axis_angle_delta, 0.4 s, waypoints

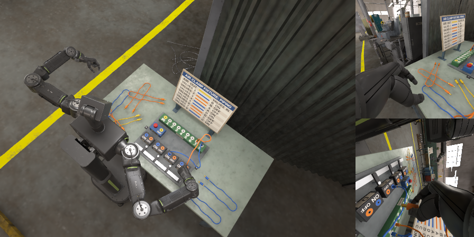R 233 -494 230, 62 6 -78, 0 100 7, 1, tips 10 30 104, 13 50 105, 5 37 53, -8 36 47, -18 35 43. L 373 418 282, -15 -55 -82, -97 26 0, 14, tips 13 -20 105, 13 -58 106, 6 -36 62, -8 -34 55, -18 -33 50. Base. Camera -124 -540 1652, 38 19 -90, 62 -78 10

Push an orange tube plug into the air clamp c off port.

right position: -1.7 7.0 -10.5; rotation: 0.09 -0.86 0.51 13.2; gripper: 0.0; thumb: 0.9 3.7 -2.3; index: 0.8 -3.6 -2.4; middle: 0.0 0.0 0.0; ring: 0.0 -0.1 -0.1; little: 0.0 0.0 0.0
left position: 0.0 0.1 0.0; rotation: -0.71 0.67 0.19 0.1; thumb: 0.0 0.0 0.1; index: 0.0 0.0 0.1; middle: 0.0 0.0 0.0; ring: 0.0 0.0 0.0; little: 0.0 0.0 0.0
base: 0.0 0.0 0.0
